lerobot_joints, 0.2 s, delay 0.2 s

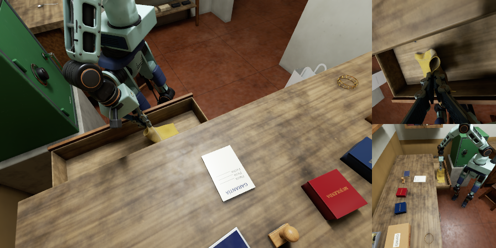R joints 46 48 -27 104 49 52 -59, 289 -386 886, 23 23 -94, -68 -66 -33, 2. Torso joints 418. Camera 575 -680 1418, -22 52 -82, 94 33 -4
{"j1.pos": 46.3, "j2.pos": 47.5, "j3.pos": -26.5, "j4.pos": 103.6, "j5.pos": 49.4, "j6.pos": 52.4, "j7.pos": -58.6, "grip.pos": 2, "t1.pos": 417.7}

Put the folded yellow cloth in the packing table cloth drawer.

{"j1.pos": 62.7, "j2.pos": 63.4, "j3.pos": -22.4, "j4.pos": 87.9, "j5.pos": 53.0, "j6.pos": 63.2, "j7.pos": -69.5, "grip.pos": 0, "t1.pos": 417.9}
